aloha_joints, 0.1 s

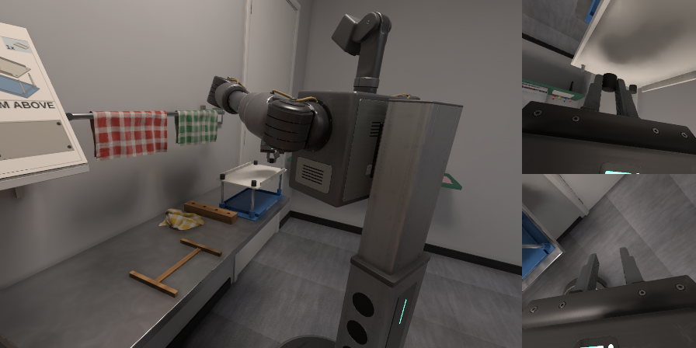R joints 122 70 -118 119 -71 -8 -43, 503 -457 233, 41 0 -91, -1 -100 0, 34. L joints 101 -1 -103 95 -54 -22 -36, 563 -120 212, 47 -39 -79, 65 76 1, 21. Torso joints 748. Base. Camera -375 671 487, 76 -59 -28, -60 -80 7
[1.762, -0.023, -1.799, 1.664, -0.948, -0.384, -0.631, 0.19, 2.126, 1.224, -2.056, 2.073, -1.232, -0.134, -0.747, 0.31, 0.748, 0.000, 0.000, 0.000]

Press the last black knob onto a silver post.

[1.760, -0.018, -1.800, 1.665, -0.944, -0.384, -0.636, 0.12, 2.123, 1.218, -2.056, 2.073, -1.231, -0.136, -0.742, 0.31, 0.748, 0.000, 0.000, -0.061]
